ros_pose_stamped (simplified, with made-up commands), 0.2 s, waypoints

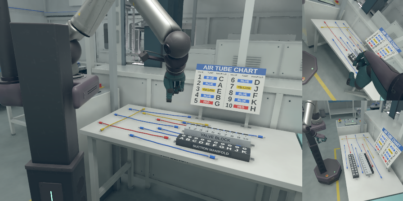R -14 -408 326, 0 0 -100, 100 0 0, 12, tips 17 27 106, 18 65 107, 6 44 74, -10 40 66, -21 39 59. Base. Camera -769 -391 554, 96 6 -29, 7 -100 2
pose: {position: {x: -0.0145, y: -0.4080, z: 0.3259}, orientation: {x: -0.707, y: -0.707, z: -0.001, w: 0.000}}
gripper: {position: 0.0119}
thumb: {thumb_x: 0.0173, thumb_y: 0.0273, thumb_z: 0.1056}
index: {index_x: 0.0178, index_y: 0.0648, index_z: 0.1066}
middle: {middle_x: 0.0064, middle_y: 0.0436, middle_z: 0.0738}
ring: {ring_x: -0.0101, ring_y: 0.0402, ring_z: 0.0655}
little: {little_x: -0.0210, little_y: 0.0390, little_z: 0.0592}
base: {forward: 0.0000, left: 0.0000, turn_left: 0.000}

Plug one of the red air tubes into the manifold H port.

pose: {position: {x: -0.0164, y: -0.4060, z: 0.3266}, orientation: {x: -0.707, y: -0.707, z: -0.001, w: -0.001}}
gripper: {position: 0.0139}
thumb: {thumb_x: 0.0177, thumb_y: 0.0261, thumb_z: 0.1061}
index: {index_x: 0.0176, index_y: 0.0671, index_z: 0.1072}
middle: {middle_x: 0.0062, middle_y: 0.0436, middle_z: 0.0749}
ring: {ring_x: -0.0102, ring_y: 0.0404, ring_z: 0.0661}
little: {little_x: -0.0206, little_y: 0.0390, little_z: 0.0591}
base: {forward: 0.0061, left: -0.0061, turn_left: -0.017}
